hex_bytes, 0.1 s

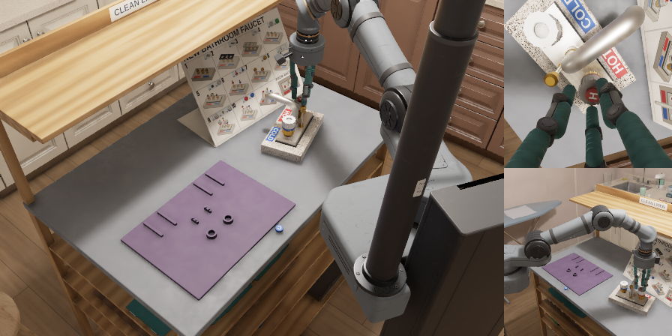R 157 942 1288, 0 100 0, -95 0 32, 33. Base. Camera 1072, 0 70 72, 100 0 0

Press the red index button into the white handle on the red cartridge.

7D081C805800800800BE2800800800
